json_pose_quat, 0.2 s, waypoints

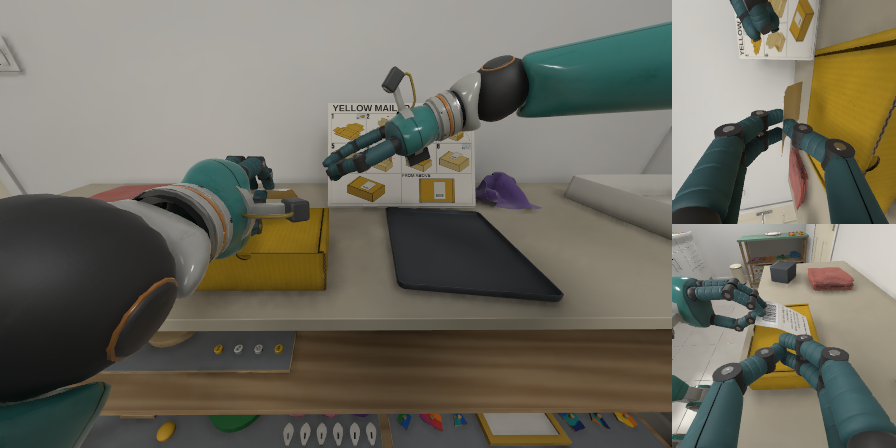R 543 -1 975, 0 90 -43, 100 0 0, 0, tips 0 -6 144, 12 3 146, -12 2 146. L 496 105 954, 98 -1 -18, -18 2 -98, 0, tips 0 6 144, 12 -7 146, -12 -6 146. Base. Head 0 28. Camera 199 0 1059, 88 0 -47, 0 -100 0
{"right": {"position": [0.543, -0.001, 0.975], "rotation": [0.377, -0.600, -0.597, -0.376], "gripper": 0.000, "thumb": [0.000, -0.006, 0.144], "index": [0.012, 0.003, 0.146], "middle": [-0.012, 0.002, 0.146]}, "left": {"position": [0.496, 0.105, 0.954], "rotation": [0.456, -0.536, 0.550, -0.449], "gripper": 0.000, "thumb": [0.000, 0.006, 0.144], "index": [0.012, -0.007, 0.146], "middle": [-0.012, -0.006, 0.146]}, "base": [0.000, 0.000, 0.000], "head": [-0.001, 0.487]}

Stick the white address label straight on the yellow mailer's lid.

{"right": {"position": [0.549, 0.019, 0.969], "rotation": [0.357, -0.611, -0.609, -0.357], "thumb": [0.000, -0.005, 0.144]}, "left": {"position": [0.497, 0.109, 0.941], "thumb": [0.000, -0.005, 0.138], "index": [0.012, 0.004, 0.142], "middle": [-0.012, 0.005, 0.140]}}
